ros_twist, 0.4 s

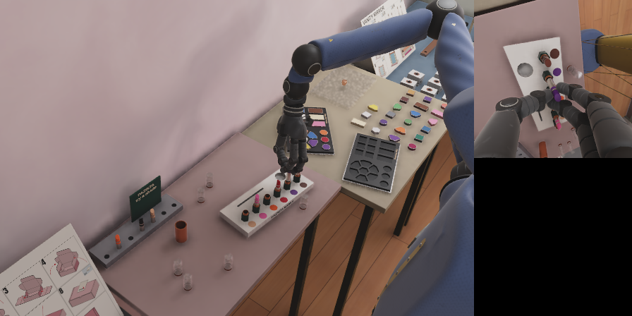R 604 -295 110, -17 29 -94, -89 37 27, 0, tips 0 -11 175, 15 15 178, -15 0 174. Camera 105 819 1211, 39 -64 -66, -83 -56 4

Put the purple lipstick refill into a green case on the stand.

twist: {linear: {x: 0.001, y: 0.000, z: -0.013}, angular: {x: 0.00, y: 0.00, z: 0.00}}
gripper: {position: 0.000}
thumb: {thumb_x: 0.000, thumb_y: 0.000, thumb_z: 0.000}
index: {index_x: 0.000, index_y: 0.000, index_z: 0.000}
middle: {middle_x: 0.000, middle_y: 0.000, middle_z: 0.000}
